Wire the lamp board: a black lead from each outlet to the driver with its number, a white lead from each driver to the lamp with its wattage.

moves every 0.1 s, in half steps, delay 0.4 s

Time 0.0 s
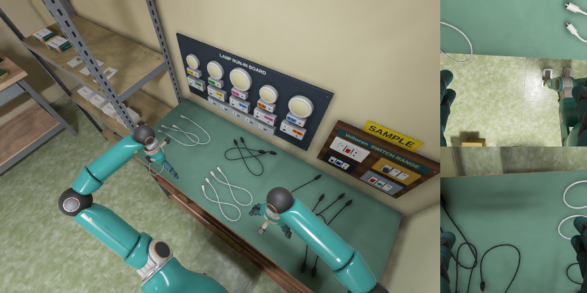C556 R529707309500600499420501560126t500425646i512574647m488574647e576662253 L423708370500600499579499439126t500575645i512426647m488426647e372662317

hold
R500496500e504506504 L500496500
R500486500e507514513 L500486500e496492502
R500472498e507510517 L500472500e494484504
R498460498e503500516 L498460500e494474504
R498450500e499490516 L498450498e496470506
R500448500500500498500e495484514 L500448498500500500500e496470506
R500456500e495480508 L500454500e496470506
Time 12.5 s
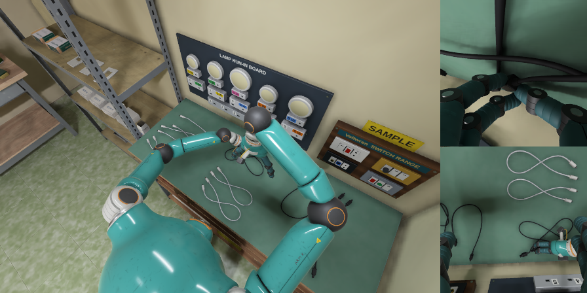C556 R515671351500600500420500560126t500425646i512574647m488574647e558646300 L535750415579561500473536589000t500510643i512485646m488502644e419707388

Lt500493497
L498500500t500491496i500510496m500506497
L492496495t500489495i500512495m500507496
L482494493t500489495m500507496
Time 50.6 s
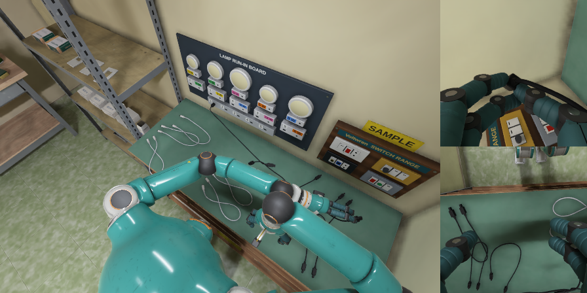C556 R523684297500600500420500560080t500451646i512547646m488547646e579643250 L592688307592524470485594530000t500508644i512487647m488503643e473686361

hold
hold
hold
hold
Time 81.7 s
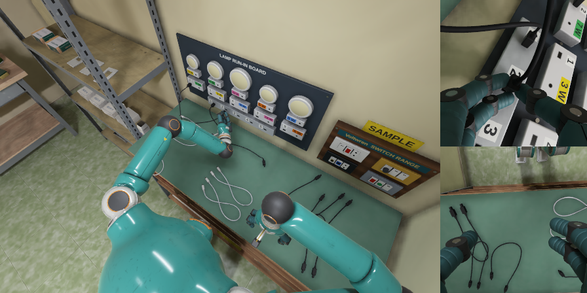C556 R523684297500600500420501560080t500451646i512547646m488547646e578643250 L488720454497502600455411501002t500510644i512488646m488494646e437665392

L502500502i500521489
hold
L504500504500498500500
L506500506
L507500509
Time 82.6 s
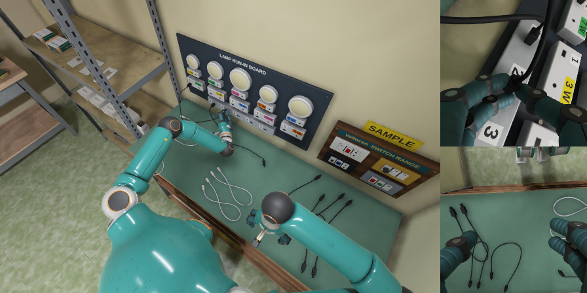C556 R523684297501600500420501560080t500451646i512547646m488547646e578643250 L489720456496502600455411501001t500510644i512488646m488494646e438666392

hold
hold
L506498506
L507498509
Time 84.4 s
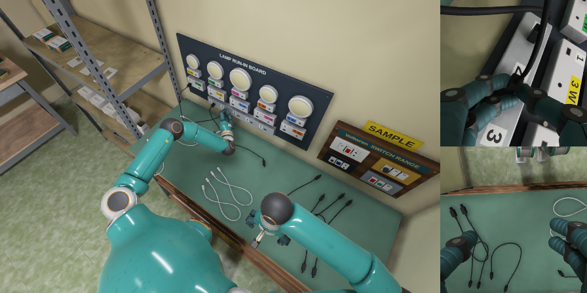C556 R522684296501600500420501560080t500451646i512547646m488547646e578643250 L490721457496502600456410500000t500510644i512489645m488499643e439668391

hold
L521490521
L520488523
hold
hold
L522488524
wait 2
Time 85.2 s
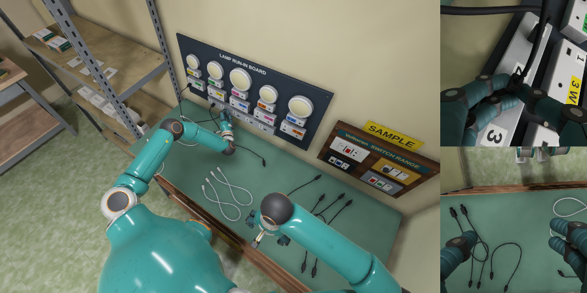C556 R522684296501600500420501560080t500451646i512547646m488547646e578643250 L490721457496503600456410500000t500510644i512489645m488499643e439668391

hold
L524486524
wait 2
L511492511500502498500
L498498498500500500500t500486494i500512496m500506498
L498500498t500496498i500505498m500503498
L500502498t500502500i500501500m500500499
Lt500503500i500499499m500498499
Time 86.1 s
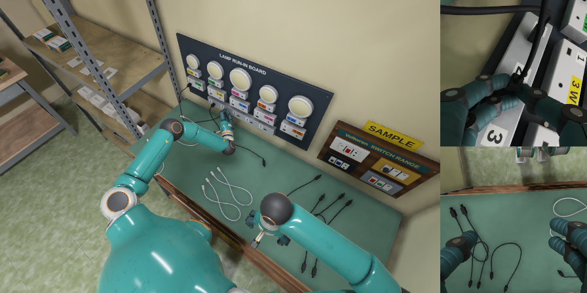C556 R522684296501600500420501560080t500451646i512547646m488547646e578642250 L490721457496503600456410500000t500510644i512489645m488499643e439667391

Lt500503500i500498499m500497499
Lt500503500i500497499m500496499
Lt500503500m500497500
Lt500502500i500499500m500498500
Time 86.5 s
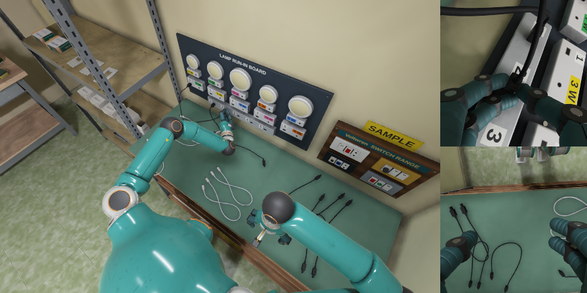C556 R523684297500600500420501560080t500451646i512547646m488547646e579643250 L490720457495503600456410500002t500511644i512487646m488498643e439667392

Lt500503501i500497501m500492501
L501498488t500505501i500496501m500485502
L503496478t500505501i500496501m500482503e506488498
L506490470t500504501i500497501m500490503e510486497
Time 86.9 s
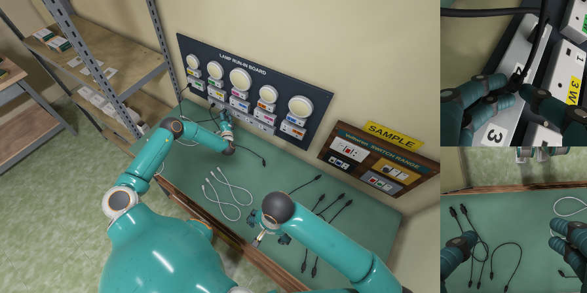C556 R523684297500600500420501560080t500451646i512547646m488547646e578643250 L490721457495503600456410500009t500515644i512484645m488494643e439667392

L506492464m500497502
L504492476
L501500492t500501500i500499500m500501500
hold
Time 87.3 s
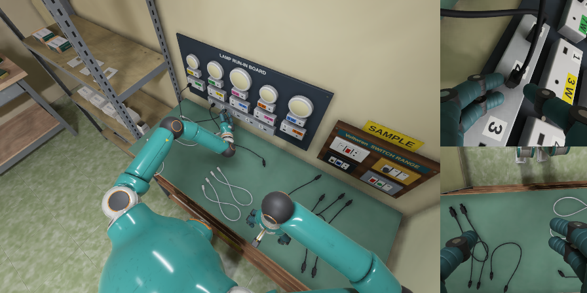C556 R523684297500600500420501560080t500451646i512547646m488547646e579643250 L491720452495503600456410501024t500520645i512481646m488478646e440666391

hold
L503506510504506496500
L503510520511512493500t500496499i500503499m500503499
L494510524509510493500t500497500i500503500m500503500
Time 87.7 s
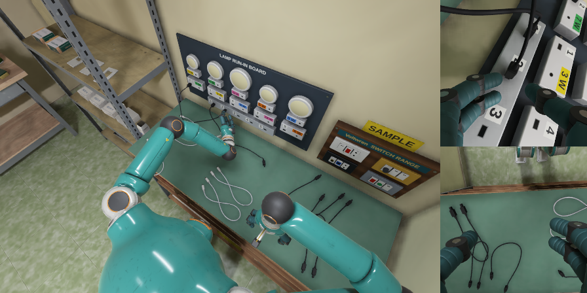C556 R523684297500600500420501560080t500451646i512547646m488547646e579643250 L491719449495503600456410500025t500522645i512479647m488479647e440665391

L487504521504504496500t500494498i500505499m500505499
L487500515502502498500t500500501i500501501m500501501
L489500509t500495499i500504499m500504499
L494500506t500502501i500499500m500499500
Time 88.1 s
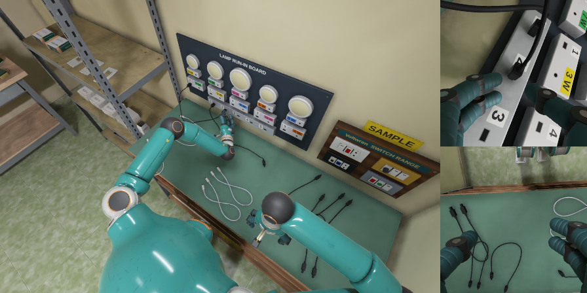C556 R523684297500600500420501560080t500451646i512547646m488547646e579643250 L491721453501498600452412499021t500519645i512481646m488481646e439667392

L498500502i500499500m500499500
hold
hold
hold
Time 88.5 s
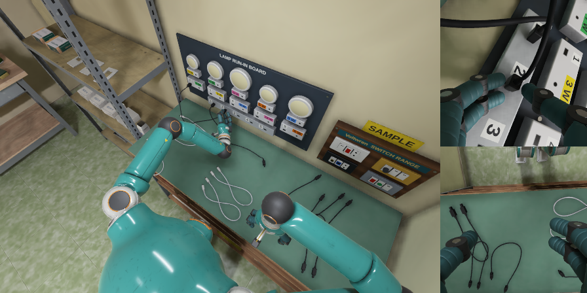C556 R523684297501600500420501560080t500451646i512547646m488547646e579643250 L489721455502497600452413498015t500516645i512484646m488484646e437668392

hold
hold
L500498500
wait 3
Lt500498500i500501500m500501500
Lt500493498i500505499m500505499
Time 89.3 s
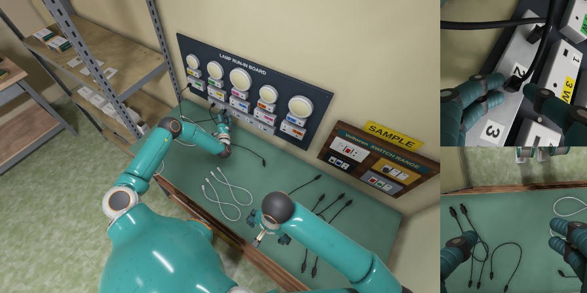C556 R523684297501600500420501560080t500451646i512547646m488547646e579643250 L489721455502497600452412498020t500519645i512482646m488482646e437667392

Lt500498500i500502500m500502500
Lt500493497i500506498m500506498
Lt500498501i500503501m500503501
Lt500498501i500503501m500503501
Lt500504502i500497501m500502501
Lm500505500
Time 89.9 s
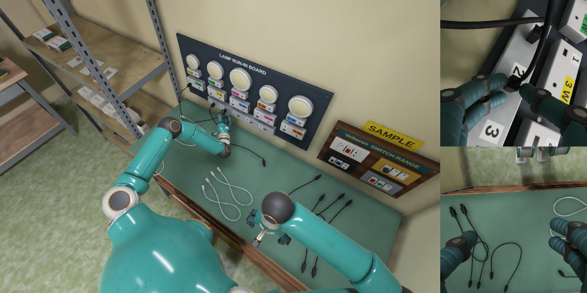C556 R523684297501600500420501560080t500451646i512547646m488547646e579643250 L489721455502497600452412498012t500514644i512486646m488486646e437667392

Lm500505500
Lm500505500
Lt500499500i500501500m500502500
Lt500492497i500506498m500504498
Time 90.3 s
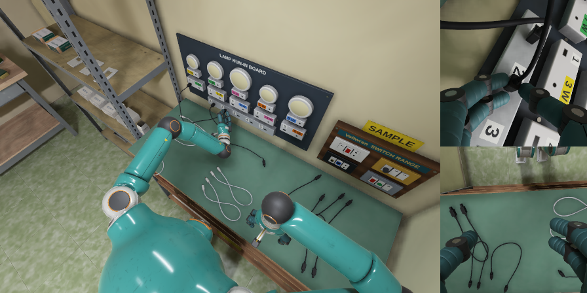C556 R523684297501600500420501560080t500451646i512547646m488547646e579643250 L489721455502497600452412498011t500515646i512485647m488489647e437667392

Lt500486494i500511496m500508495
Lt500483492i500513495m500512494
Lt500492497i500508497m500505498
Lt500496499i500507498m500500501
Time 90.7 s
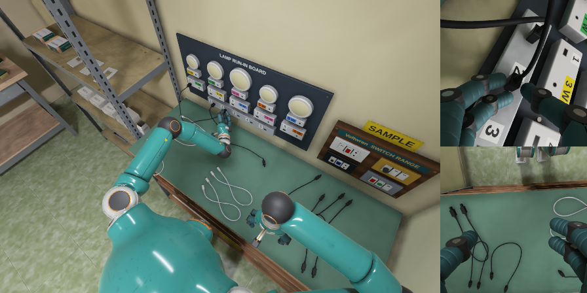C556 R523684297501600500420501560080t500451646i512547646m488547646e579643250 L489721455502497600452412498008t500514645i512486646m488493646e437667392

Lt500498499i500506498m500497501
Lt500497499m500499501
Lt500496499
hold
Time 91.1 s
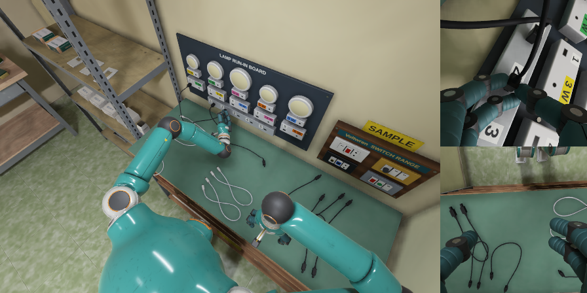C556 R523684297501600500420501560080t500451646i512547646m488547646e579643250 L489721455502497600452413498000t500510644i512487646m488500643e437667392

Lt500494498i500508498m500502500
Lt500492497i500509497m500503499
Lt500492496i500510496
L504500502498496502500t500496499i500506498m500499500
L506496502494490504500
L508494501490486503500t500496498i500507498
L510494503490484503500t500493497i500508497m500501499
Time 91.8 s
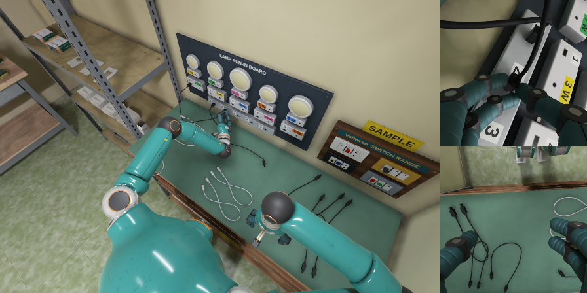C556 R523684297501600500420501560080t500451646i512547646m488547646e579643250 L489721455502497600452412498000t500510644i512487646m488500644e437667392

L508494505492486503500t500492496i500510496m500503498
L506496504t500491496i500511496m500504498
Lt500489495i500512495m500505498
Lt500488495i500513495m500505498
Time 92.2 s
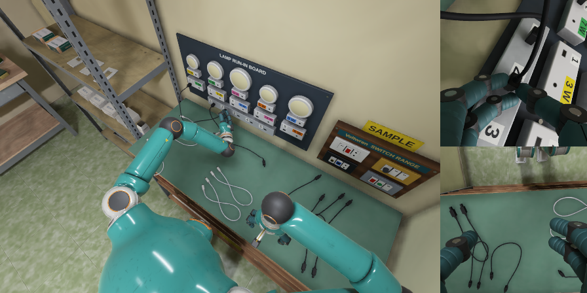C556 R523684297501600500420501560080t500451646i512547646m488547646e579643250 L490720455492503600454411499000t500510644i512487646m488499644e440667391

hold
Li500514495m500505498
hold
Lt500484492i500517493m500508496
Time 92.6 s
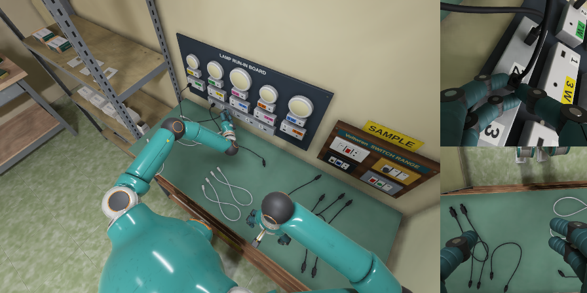C556 R523684297501600500420501560080t500451646i512547646m488547646e579643250 L490720455489505599455411500000t500510644i512487646m488501643e441667391

L505498508t500483491i500518492
L507498511
L507498513
L507498515m500508496
L507498517
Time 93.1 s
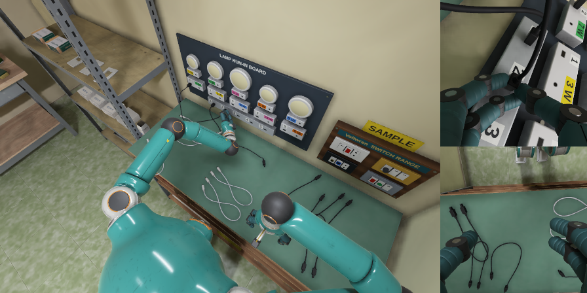C556 R523684297501600500420501560080t500451646i512547646m488547646e579643250 L490720455489505599455411500000t500509644i512488646m488503643e441667391

L507498517
Lt500482491i500516494m500507496
hold
hold
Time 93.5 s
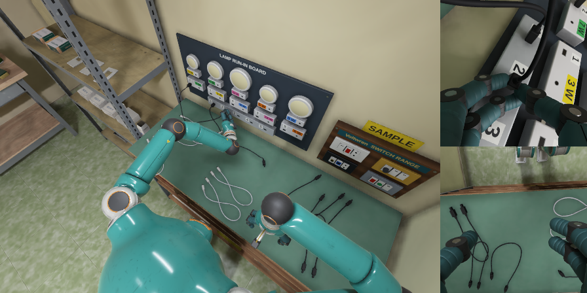C556 R523684297501600500420501560080t500451646i512547646m488547646e579643250 L491720456489505599455411500000t500509644i512488645m488503643e441668390

L505500518
L503500520
hold
hold
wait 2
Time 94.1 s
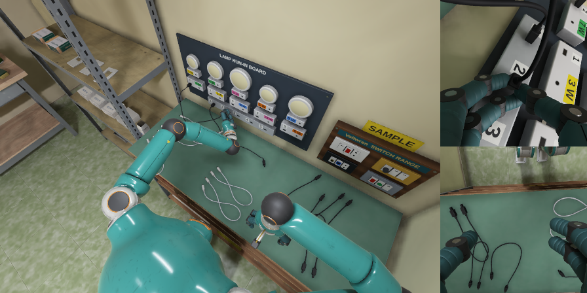C556 R523684296501600500420500560080t500451646i512547646m488547646e579643250 L491720456489505599455411500000t500509644i512488645m488503643e441668390

L505498512
hold
hold
hold
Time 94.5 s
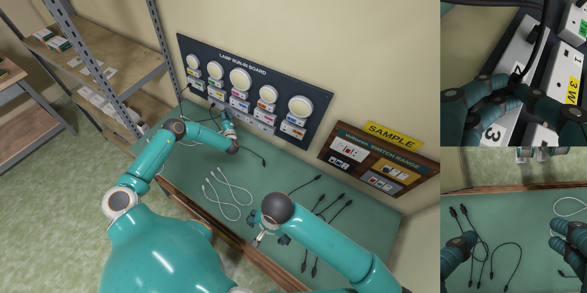C556 R523684297501600500420501560080t500451646i512547646m488547646e579643250 L491720457489505599455411500000t500509644i512488646m488503643e441668391

hold
L505500512
L505500514
hold
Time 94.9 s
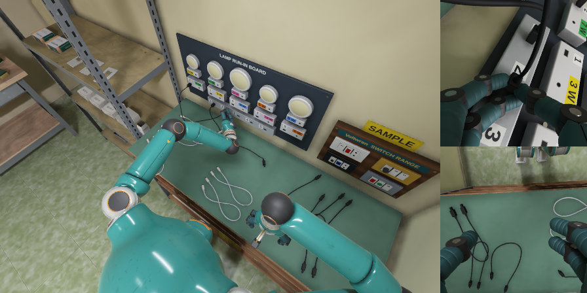C556 R523684297501600500420501560080t500451646i512547646m488547646e579643250 L491720457489505599455411500000t500509644i512488646m488503643e441668391

hold
L507500517
L509500519
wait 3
L509498519
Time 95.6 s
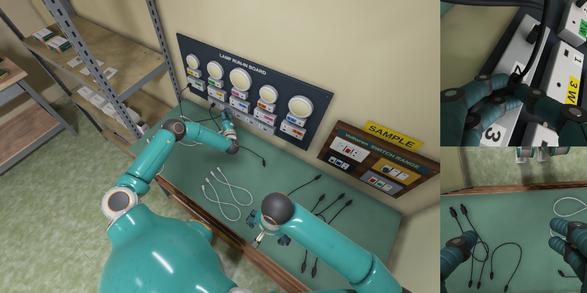C556 R523684296501600500420500560080t500451646i512547646m488547646e579643250 L491720457489505599455411499000t500509644i512488645m488503643e442668390

L511498521
hold
L509498519
L503498508
L498498498t500486493i500513495m500505497e498488500
L498498498t500495498i500505498m500502499
Lt500501500i500500499m500499500
Lt500502500i500499500m500498500
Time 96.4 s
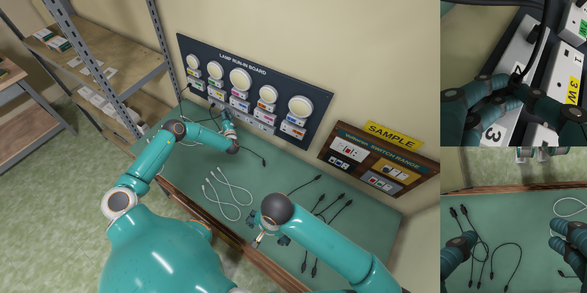C556 R523684296501600500420501560080t500451646i512547646m488547646e579643250 L491720457489505599455411499000t500509644i512488645m488504642e441668391

L500500500t500503500i500498500m500497500
Lt500504500i500497500m500496500
Lt500505501i500495500m500486502
Lt500504501i500495500m500485503
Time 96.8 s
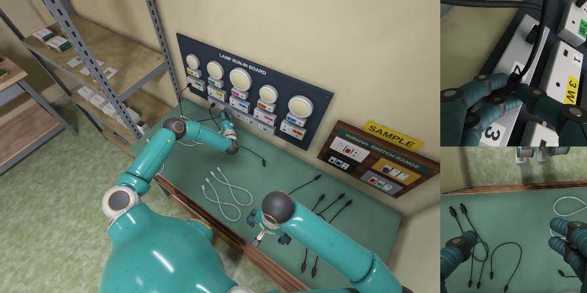C556 R523684297501600500420501560080t500451646i512547646m488547646e579643250 L491720457490505599455411500000t500511644i512486646m488502643e441667391

Lt500504501i500498500m500486503
Li500502501m500487504
L502502500t500505501i500499501m500483504
L503502492i500498500m500481504
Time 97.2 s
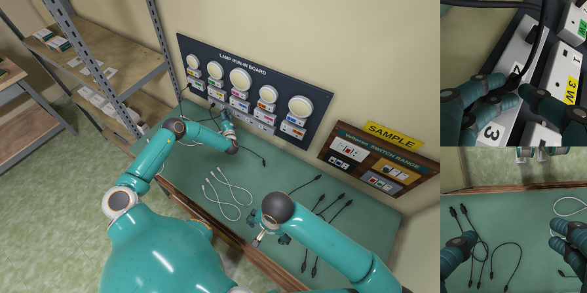C556 R523684297501600500420501560080t500451646i512547646m488547646e578643250 L491720456489505599455411499010t500515644i512482646m488495643e441667390

L503500480m500480504
L504500466t500502500m500483503
L503498450m500489502
L501498430m500504500
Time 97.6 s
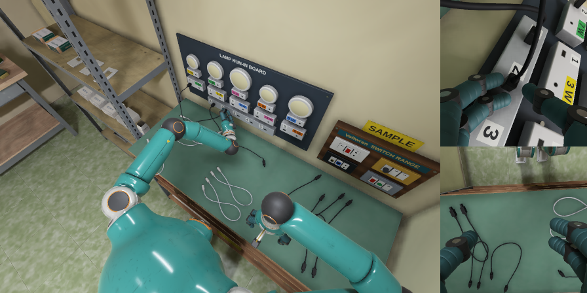C556 R523684297501600500420501560080t500451646i512547646m488547646e578643250 L490720456489504599455411499019t500520645i512481647m488487644e441667390

L498496416m500509499
L496496418
L496498434m500505499e515494493
L498500464
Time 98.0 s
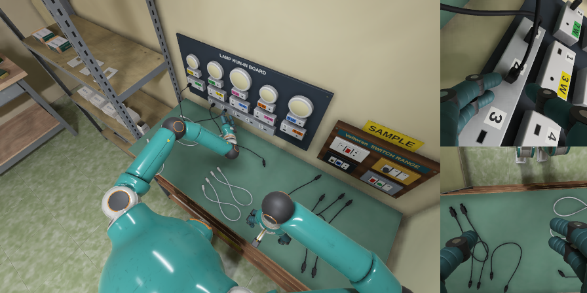C556 R523684297500600500420501560080t500451646i512547646m488547646e579643250 L491719447490505599455411500031t500522646i512479646m488469648e442665390

L499500490
Lm500501500
hold
L500500500
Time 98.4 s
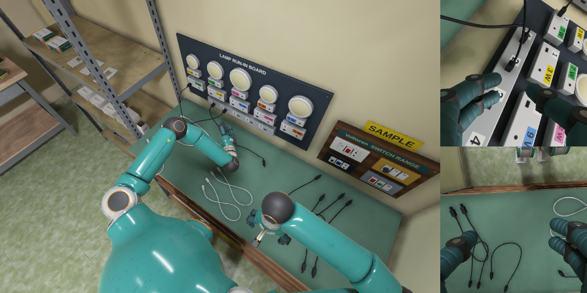C556 R523684297500600500420501560080t500451646i512547646m488547646e579643250 L490719431490505599455411500027t500522646i512479646m488478647e444664389

hold
L497500492498502500500
L488500477496506498500
L486500469494512494500
L492502467491520491500
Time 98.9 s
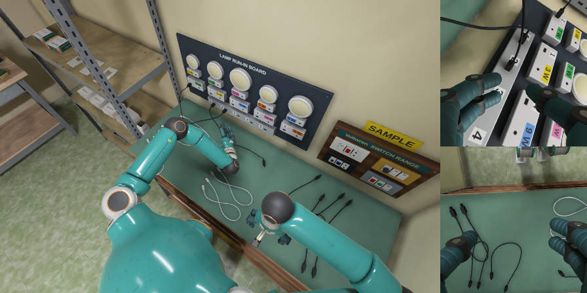C556 R523684297501600500420501560080t500451646i512547646m488547646e578643250 L490719430490505599455411499026t500522646i512479646m488479647e444664389

L500504470487526489500
L506506472483530489500
L512506475483530489500
L516506477483530489500
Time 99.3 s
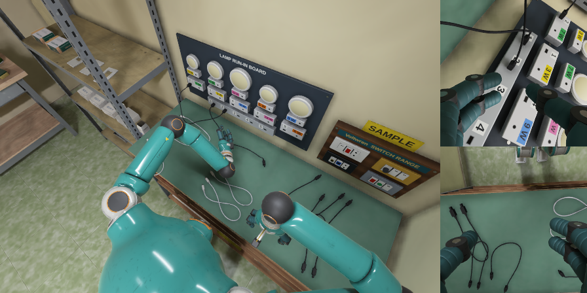C556 R523684297500600500420500560080t500451646i512547646m488547646e579643250 L488719424499510600452413508026t500522646i512479646m488479647e440661391

L519506479483530489500
L521504481483530491500e464476506
L521506483481530491500e464476504
L523506484480530493500e458482505
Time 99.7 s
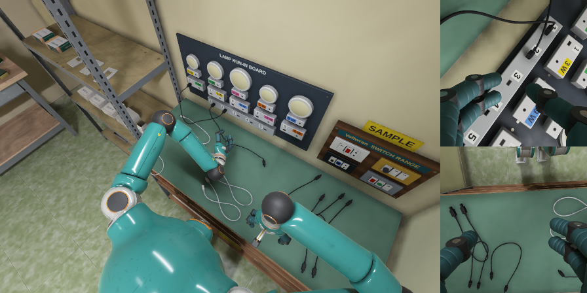C556 R523684297500600500420500560080t500451646i512547646m488547646e579643250 L491721418523522595449420531026t500522646i512479646m488479647e431657393

L525508486480530493500e458488505
L525506486480530493500
L525506488478528493500
L527504488478528493500
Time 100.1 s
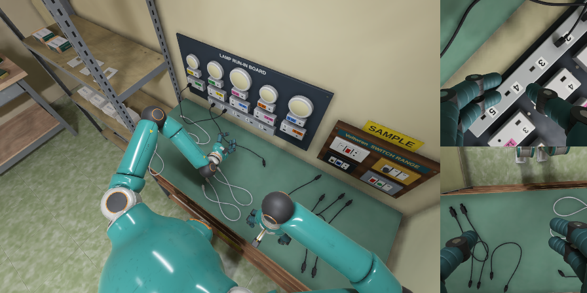C556 R523684297500600500420500560080t500451646i512547646m488547646e578643250 L496722414545532583453429553026t500522646i512479646m488479647e423653395

L527506488478528495500
L525508488478530497500
L527508488476528496500
L527508488476528496500
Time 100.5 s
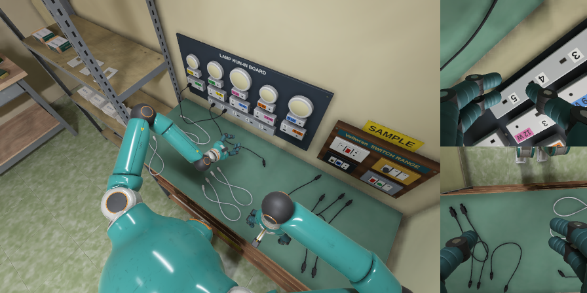C556 R523684297501600500420500560080t500451646i512547646m488547646e579643250 L503724410563541566463442572026t500522646i512479646m488479647e414650395

L527508490476528496500
L527510490476526498500
L527508490474526500500
L527508490474526502500
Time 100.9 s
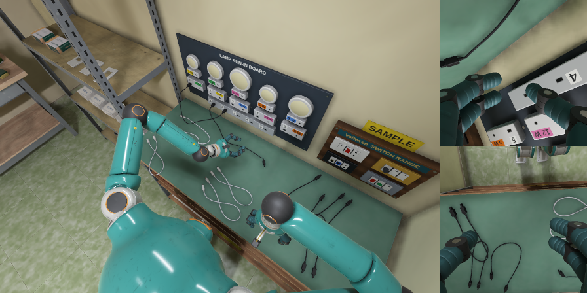C556 R523684297500600500420500560080t500451646i512547646m488547646e579643250 L509725407577548543478456587026t500522646i512479646m488479647e407650395

L527510490474526502500
L527510490474526504500
L527510492474524506500
L529510492473524508500
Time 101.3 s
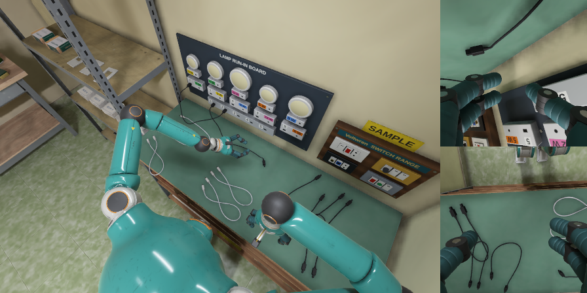C556 R523684297501600500420501560080t500451646i512547646m488547646e579643250 L515727404583554517496474597026t500522646i512479646m488479647e406652396

L527510492473524508500
L526510494473524510500
L524512496475522512500
L524514498477522514500
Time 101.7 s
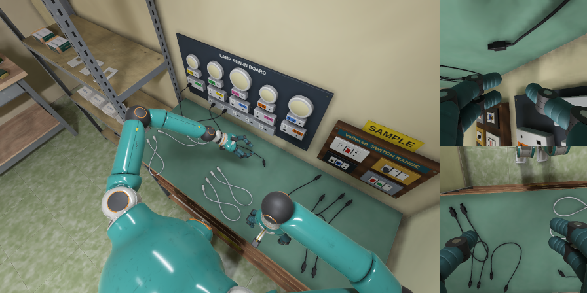C556 R523684297501600500420501560080t500451646i512547646m488547646e578643250 L521730402581558491515494599026t500522646i512479646m488479647e412655396

L524516500477522514500
L524516504477522516500
L524516508481520517500
L519518513485516513500
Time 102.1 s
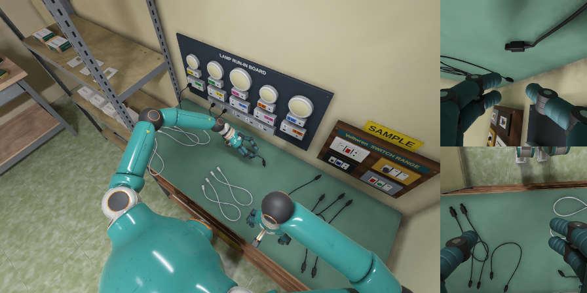C556 R523684297501600500420501560080t500451646i512547646m488547646e579643250 L527732400572561466532515594026t500522646i512479646m488479647e424659395

L513514511489510509500
hold
hold
hold
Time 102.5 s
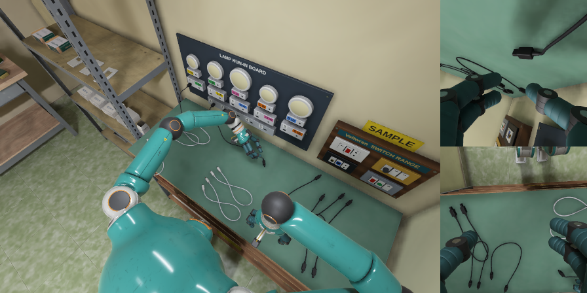C556 R523684297501600500420501560080t500451646i512547646m488547646e578643250 L531736401558562447543533584026t500522646i512479646m488479647e443671390

L500500502
hold
hold
L513514491500498500500
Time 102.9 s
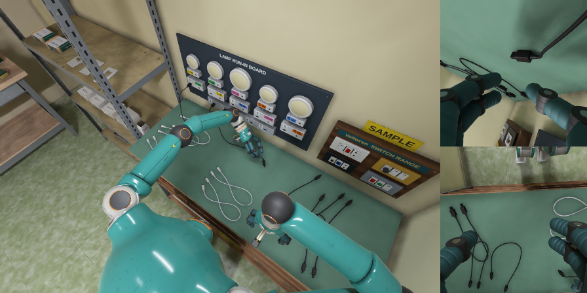C556 R523684297501600500420501560080t500451646i512547646m488547646e578643250 L532737402556561444543536583026t500522646i512479646m488479647e447675387

L525528482t500502500i500499500m500499500
L527538480500496500500
L525540484i500498500m500498500
L517536489
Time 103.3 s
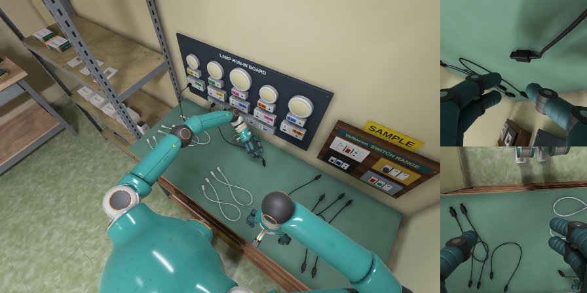C556 R523684297501600500420501560080t500451646i512547646m488547646e579643250 L533738401556561445543536583026t500522646i512479646m488479647e447676387

L509530493i500499500
L504520498
L502516498
L500508500502498500500
